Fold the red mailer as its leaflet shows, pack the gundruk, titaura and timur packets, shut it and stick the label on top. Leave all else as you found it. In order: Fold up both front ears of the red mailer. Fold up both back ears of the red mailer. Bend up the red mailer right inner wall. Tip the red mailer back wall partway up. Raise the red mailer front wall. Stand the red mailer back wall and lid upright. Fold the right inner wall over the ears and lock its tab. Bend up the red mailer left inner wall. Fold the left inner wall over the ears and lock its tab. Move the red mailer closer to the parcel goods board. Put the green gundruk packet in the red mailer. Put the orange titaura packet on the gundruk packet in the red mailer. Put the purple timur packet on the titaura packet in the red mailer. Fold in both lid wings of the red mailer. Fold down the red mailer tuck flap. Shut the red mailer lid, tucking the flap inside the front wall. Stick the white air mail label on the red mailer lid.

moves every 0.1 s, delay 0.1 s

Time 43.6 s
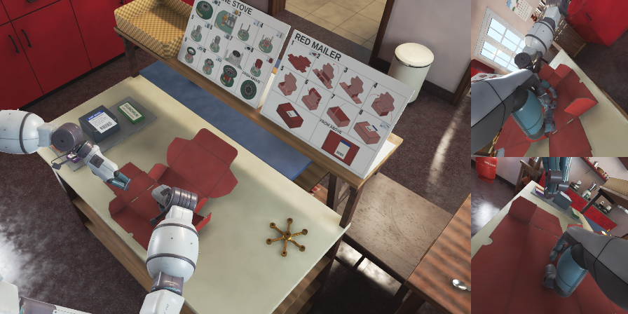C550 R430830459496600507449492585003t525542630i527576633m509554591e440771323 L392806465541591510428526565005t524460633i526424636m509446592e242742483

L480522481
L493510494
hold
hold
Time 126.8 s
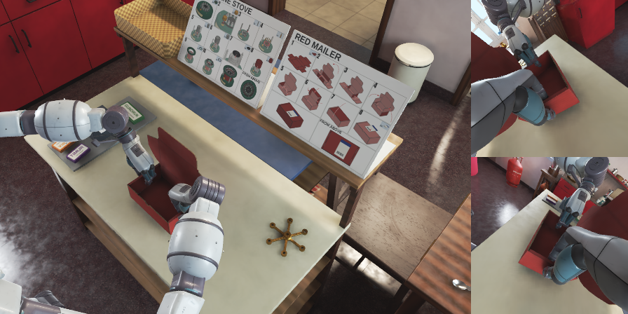C550 R451811448500600501433499574000t523544653i525569653m509556579e450762321 L412813486502600502425500567000t521453653i525428652m509444578e283749492

B525526501
B529530501
B531531501
L500501499 B529529501
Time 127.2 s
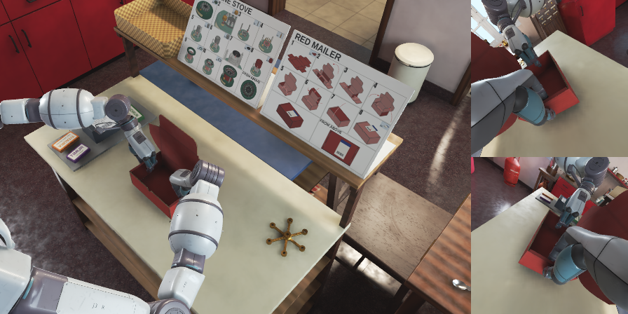C550 R449811465500600500433500574000t523544653i525569653m509556579e450762339 L411814504502600501425501566000t521453653i525428652m509444578e282749509

B525525501
B519520501
B512513500
hold
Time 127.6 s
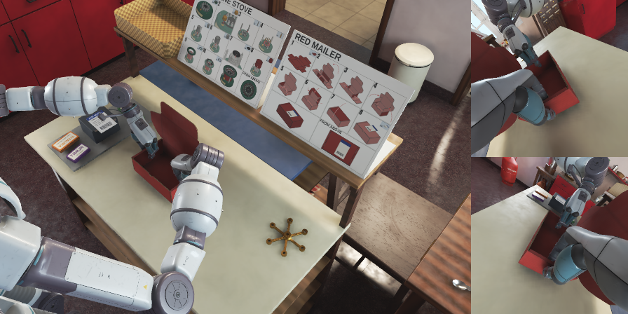C550 R449812479499600500433500574000t523544653i525569653m509556579e450762352 L410814517502600501425501566000t521453653i525428652m509444578e281749521

hold
hold
hold
hold
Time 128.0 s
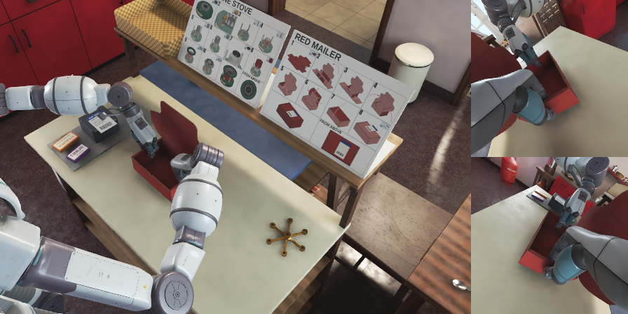C550 R449811477499600500433499574000t523544653i525569653m509556579e449762352 L410813516502600501425501566000t521453653i525428652m509444578e281749521

hold
hold
Ri501491497 Lt500487496
hold
